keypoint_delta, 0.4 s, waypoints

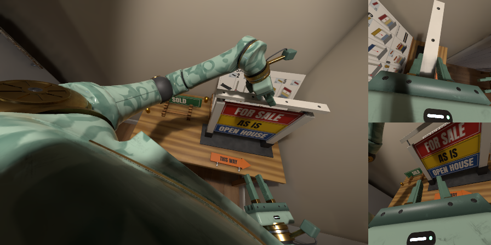R 234 452 58, -6 18 98, 97 23 1, 36. L 324 342 318, 69 71 -15, -21 -1 -98, 34. Base. Head 38 58. Camera 717, 0 85 53, 100 0 0

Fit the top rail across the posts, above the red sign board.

R501499500499500499498501499 L501518499501502512497500492 B501501500
